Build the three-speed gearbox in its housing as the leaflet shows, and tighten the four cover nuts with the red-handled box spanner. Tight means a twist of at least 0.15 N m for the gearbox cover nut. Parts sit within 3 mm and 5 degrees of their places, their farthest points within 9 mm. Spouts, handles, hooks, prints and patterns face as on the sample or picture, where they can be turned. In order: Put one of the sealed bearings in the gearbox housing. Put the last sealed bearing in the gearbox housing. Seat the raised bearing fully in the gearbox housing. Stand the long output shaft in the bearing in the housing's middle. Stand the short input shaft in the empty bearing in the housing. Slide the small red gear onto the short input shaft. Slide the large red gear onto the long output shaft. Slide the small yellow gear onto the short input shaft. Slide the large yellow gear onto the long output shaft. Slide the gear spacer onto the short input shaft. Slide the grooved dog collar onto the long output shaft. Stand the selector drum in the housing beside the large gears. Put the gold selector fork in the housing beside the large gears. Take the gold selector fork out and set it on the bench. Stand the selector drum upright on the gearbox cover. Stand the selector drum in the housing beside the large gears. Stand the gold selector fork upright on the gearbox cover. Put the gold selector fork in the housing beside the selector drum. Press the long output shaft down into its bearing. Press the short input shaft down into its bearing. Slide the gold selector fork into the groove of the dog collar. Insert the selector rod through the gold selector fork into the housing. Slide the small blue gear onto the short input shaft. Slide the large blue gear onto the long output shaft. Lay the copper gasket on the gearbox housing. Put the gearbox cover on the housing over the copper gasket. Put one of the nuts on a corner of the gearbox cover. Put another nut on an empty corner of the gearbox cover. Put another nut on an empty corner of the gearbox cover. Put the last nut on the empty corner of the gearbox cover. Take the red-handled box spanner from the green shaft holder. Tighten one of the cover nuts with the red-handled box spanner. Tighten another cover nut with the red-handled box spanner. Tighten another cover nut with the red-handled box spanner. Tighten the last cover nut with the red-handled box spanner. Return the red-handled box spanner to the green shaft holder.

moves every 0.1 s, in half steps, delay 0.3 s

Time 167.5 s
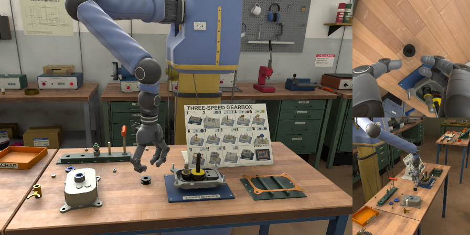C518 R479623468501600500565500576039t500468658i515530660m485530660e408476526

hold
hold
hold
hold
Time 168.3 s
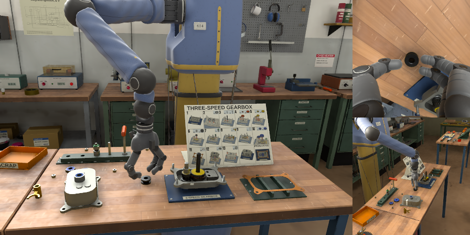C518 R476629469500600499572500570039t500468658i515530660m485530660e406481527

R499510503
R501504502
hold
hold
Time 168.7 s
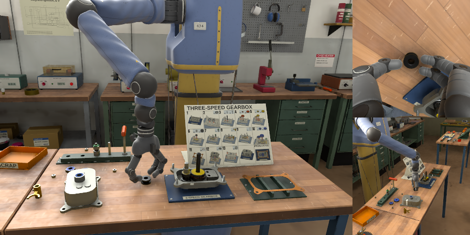C518 R477633469500600501572499570039t500468658i515530660m485530660e409483526

hold
Rt500506500i500495500m500495500
hold
Ri500495500m500495500
Rt500503500i500495500m500495500
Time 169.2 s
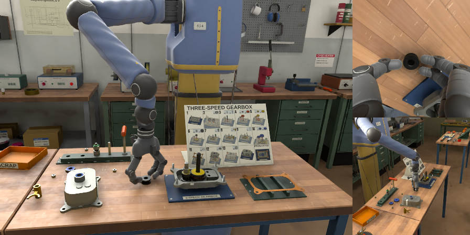C518 R477634468500600500572499570039t500468658i515530660m485530660e409484526

Rt500497500i500499500m500495500
Rm500495500
Rt500502499i500497499m500498499
Rt500504498i500497498m500500499
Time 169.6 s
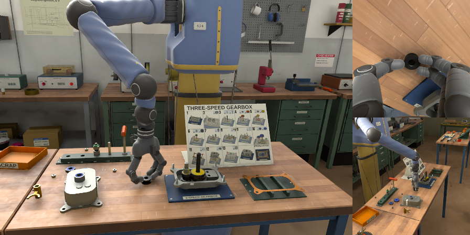C518 R477634468500600500572499570028t500473659i515525661m485524660e409484526

Rt500506498i500495498m500499499
Rm500497499
Rt500505499
Ri500495498m500496498
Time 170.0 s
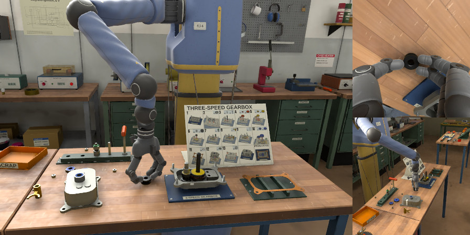C518 R477634468500600500572500570028t500472658i515524660m485522660e409484526

Rt500506498i500494498
Rm500495498
Rt500507498i500493498
Ri500493497m500494497
Ri500492497
R502492503t500508497m500493497
R502480503500502500500
R508456502500520500500t500510496i500491496m500492497e497482499
R521428499500550500500
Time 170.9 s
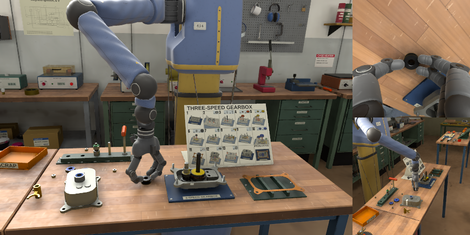C518 R477634468500600500572500570028t500473658i515524661m485523660e409484526

R537416495500574500500
R549424495500586500500
R558438494500588500500e522500486
R562448493501588502500e534502478
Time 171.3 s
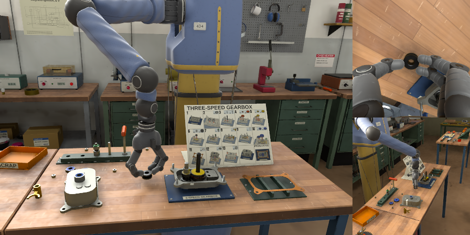C518 R478625468500600500583500556027t500473659i515524661m485522660e407480527

R564454492501590502500e537506476
R564458492500590500500e535514480
R567456490500590500500e537510481
R570458490500590500500e544508476
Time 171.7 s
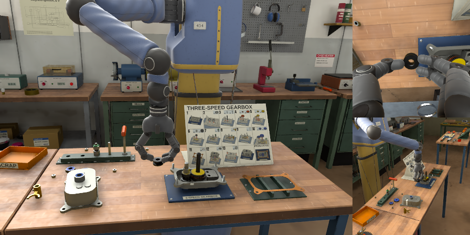C518 R490611466500600500600500494027t500473659i515524661m485522660e410479525

R577462493500590500500e553510471
R579456489500582500500e555482471
R579452489500570500500e566444467
R559468493500546500500
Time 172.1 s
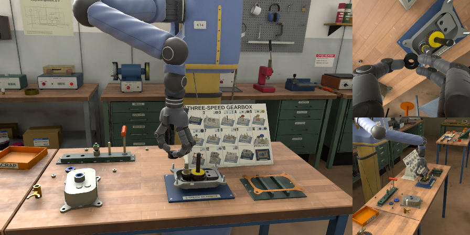C518 R504603464500600500574500433027t500473659i515524661m485522660e419480520

R531494499e529488486
Re506498498
R499500503
hold
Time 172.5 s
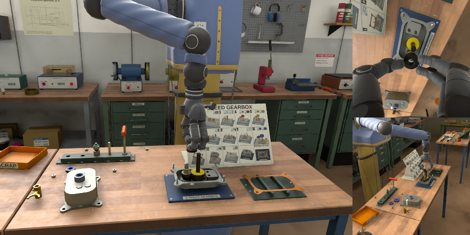C518 R519595462500600501533501405027t500473659i515523660m485522660e431473514

Rt500511494i500491496m500492496
hold
hold
hold
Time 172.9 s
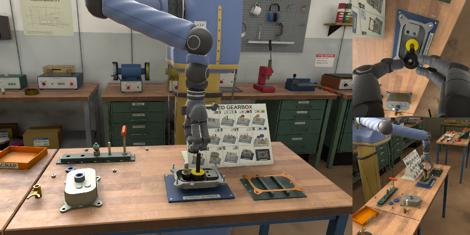C518 R520596462500600501532501405027t500473659i515523660m485522660e432473513

hold
R509498503500502500500
R520500506
R524500508
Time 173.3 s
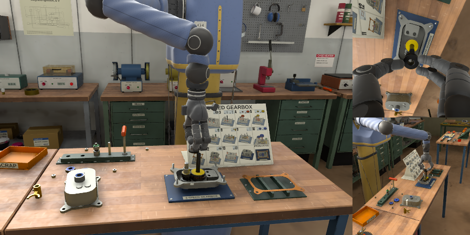C518 R520596462500600501532501405027t500473659i515523660m485522660e432473513

R522500508498500501500
R515502505
R507504503
R502506503
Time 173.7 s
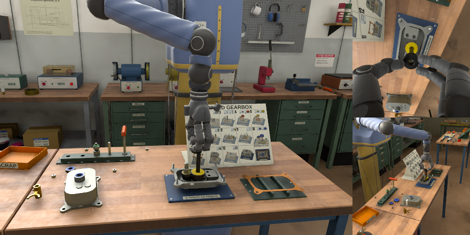C518 R523597462500600501531501405027t500473659i515523660m485522660e434473512

R502508503
R504508502
R504508502
hold
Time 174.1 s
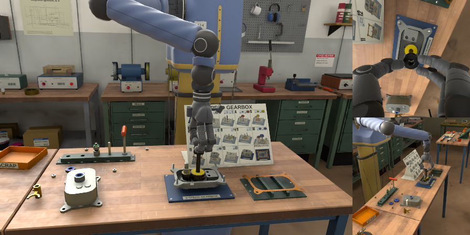C518 R525598463500600500531500405027t500473659i515523660m485522660e435475512

hold
hold
R502516503e506510498
R502538503e506522498
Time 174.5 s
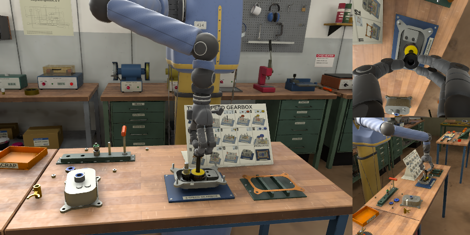C518 R525600463500600500531500405027t500473659i515523660m485522660e436476512

R501548502e509530499
R499546503e509536499
R503540501e506526501
R500548504e507534500
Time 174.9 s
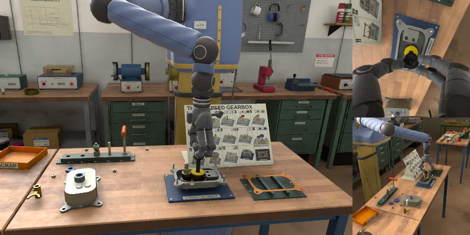C518 R525604463500600500531500405027t500473659i515523660m485522660e437478511

R501528502e507524500
R501514502e501512502
hold
R502500503
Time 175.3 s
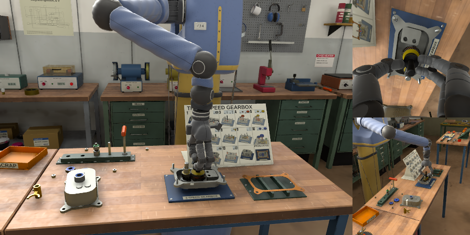C518 R525615463500600501531501405027t500473659i515523660m485522660e438484511

hold
hold
Rt500508496i500493497m500494497
Rt500503499i500498499m500498499
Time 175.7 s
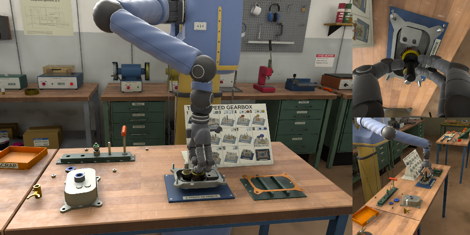C518 R525617463500600500531500405027t500473659i515523660m485522660e439485511

Rt500499500i500501500m500501500
Rt500498500i500502500m500502500
Rt500497500i500503500m500503500
Rt500497500m500503500
Rt500499500i500502500m500503500
Rt500501500
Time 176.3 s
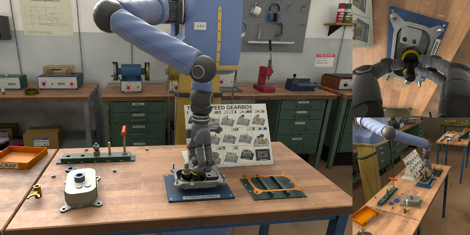C518 R525617463500600500531500405030t500472659i515525660m485523660e439485511

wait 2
R501494502t500501500
R501484502
R504466502
R504434502
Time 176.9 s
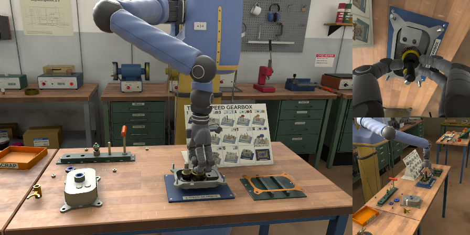C518 R525617463500600500531500405033t500471659i515527661m485527661e439485511

R499408503e485450503
R486410504e476448506
R469428508500498500500e465460513
R433456517502496499500
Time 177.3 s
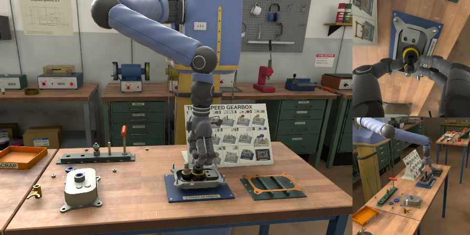C518 R525607463500600500531500405032t500472659i515527661m485527661e437481512

R397474521500496500500
R379498533501494502500e403496549
R380496535500492500500e400490555
R380500539500492500500e400494562
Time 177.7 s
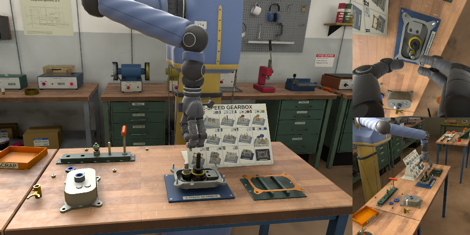C518 R514594465501600500533499405032t500472659i515527661m485527661e427471515

R383500544500490500500e406496568
R384506549501490502500e410502570
R385508551501490502500e412502574
R387510554500492500500e412504578
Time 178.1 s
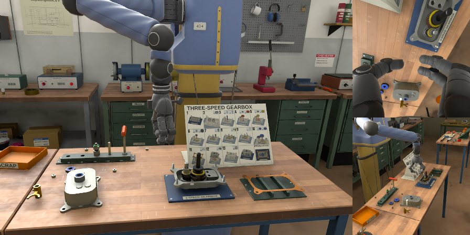C518 R487594472501600499538499408032t500472659i515527661m485527661e405469528

R387508554500492500500e415506586
R389514560500490500500e420508590
R392518565500490500500e424510592
R395516563500492500500e432508594
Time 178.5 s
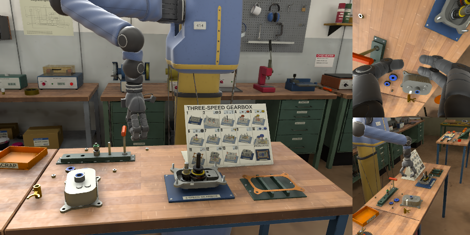C518 R462596483501600499544498410032t500472659i515527661m485527661e385469545

R396522567501492502500e438508595
R398528571501494502500e443512596
R407534570500494500500e449518595
R426542562e462516577
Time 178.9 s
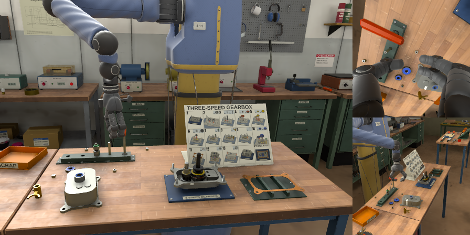C518 R438601496502600499551498414032t500472659i515527661m485527661e369470565

R446544549
R473532525
R492520510
R504508502
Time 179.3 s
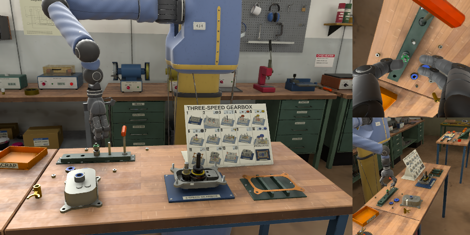C518 R419609510502600499554498416032t500472659i515527661m485527661e358473585

hold
hold
hold
hold
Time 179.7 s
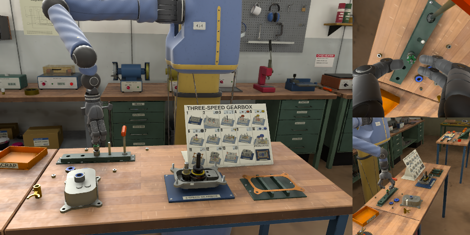C518 R417614512502600499554498416032t500472659i515527661m485527661e357475588

hold
hold
hold
R499504503t500501500i500499500m500499500
R499514503499502503500
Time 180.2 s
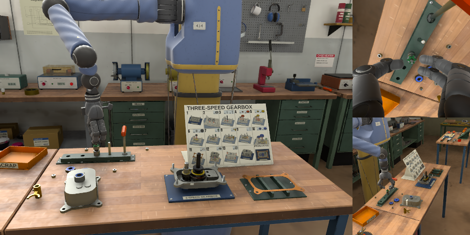C518 R417614512502600499554498416032t500472659i515527661m485527661e357475588

R499524503
R501530502
R502534503
R501530502
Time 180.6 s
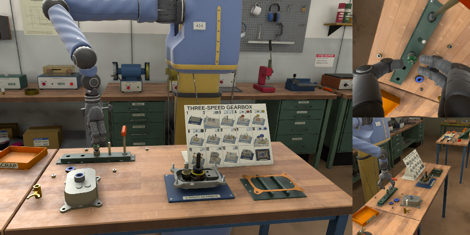C518 R417616512501600499553498415031t500472659i515526660m485526661e357475587

R502520503
R502508503
hold
hold
